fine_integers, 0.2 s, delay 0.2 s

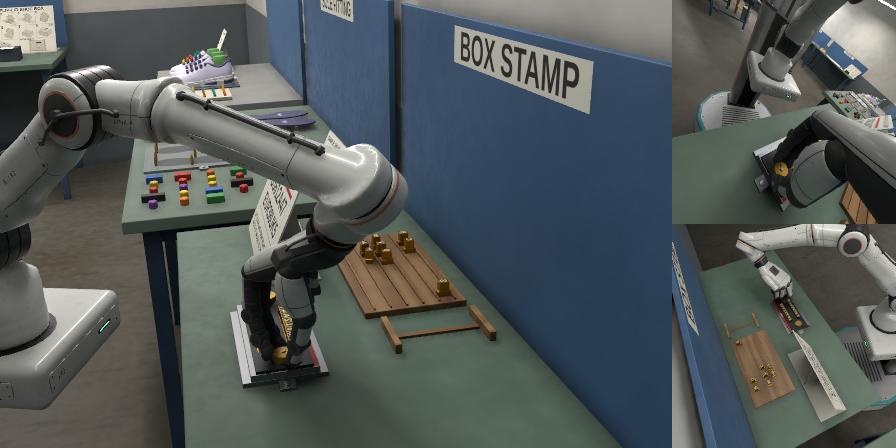R 581 -147 44, -3 1 -100, -80 60 3, 18, tips 20 44 176, 33 82 177, 9 85 178, -15 60 79, -31 59 72. Base. Camera 810 -1025 563, -15 92 -35, 99 15 -4
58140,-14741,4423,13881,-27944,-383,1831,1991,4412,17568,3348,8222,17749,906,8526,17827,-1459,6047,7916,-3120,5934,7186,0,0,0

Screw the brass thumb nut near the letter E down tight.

58250,-14665,4433,12861,-28553,-450,362,2412,7194,16607,3054,6756,17181,791,6694,17001,-1486,6096,7877,-3053,5926,7181,0,-15,-6
